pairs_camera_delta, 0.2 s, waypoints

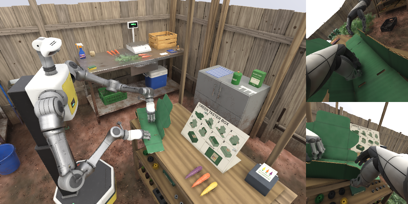R -68 248 1221, 38 43 82, 92 -24 -30, 58, tips 13 14 134, 25 88 135, 6 88 135, -12 88 131. L -28 150 1414, 2 88 48, -18 -47 86, 13, tips 16 -36 134, 24 -65 135, 7 -65 135, -12 -66 131. Base. Camera 1822, 0 -82 -57

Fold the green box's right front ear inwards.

R: position x=+4 y=+16 z=-8 rotation rx=+6.9 ry=-1.0 rz=+5.0 grip=-1 thumb thumb_x=+0 thumb_y=+0 thumb_z=+0 index index_x=+0 index_y=+0 index_z=+0 middle middle_x=+0 middle_y=+1 middle_z=+0 ring ring_x=+0 ring_y=+0 ring_z=+0 | L: position x=-1 y=+11 z=+7 rotation rx=-0.7 ry=+0.0 rz=+0.2 grip=+6 thumb thumb_x=-1 thumb_y=+5 thumb_z=+2 index index_x=+0 index_y=+0 index_z=+0 middle middle_x=+0 middle_y=+0 middle_z=+0 ring ring_x=+0 ring_y=+0 ring_z=+0 | base forward=+0 left=+0 turn_left=+0.0
